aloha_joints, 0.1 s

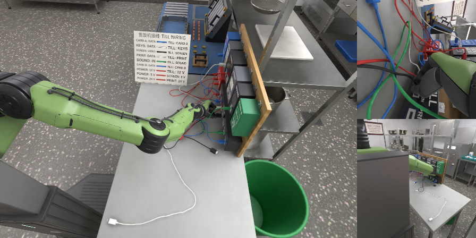R joints -21 66 66 -18 26, 363 -747 874, -1 -75 -66, 100 -3 2, 0, tips 14 38 124, 18 50 125, 6 45 62, -10 43 56. Torso joints 747. Base. Camera -249 -555 1628, 61 0 -79, 3 -100 2
[-0.359, 1.153, 1.148, -0.315, 0.454, 0.00, 0.014, 0.038, 0.124, 0.018, 0.050, 0.125, 0.006, 0.045, 0.062, -0.010, 0.043, 0.056, 0.747, 0.000, 0.000, 0.000]

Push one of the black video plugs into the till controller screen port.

[-0.358, 1.160, 1.140, -0.319, 0.452, 0.00, 0.017, 0.055, 0.117, 0.020, 0.035, 0.118, 0.006, 0.045, 0.062, -0.010, 0.042, 0.056, 0.747, 0.000, 0.000, 0.001]
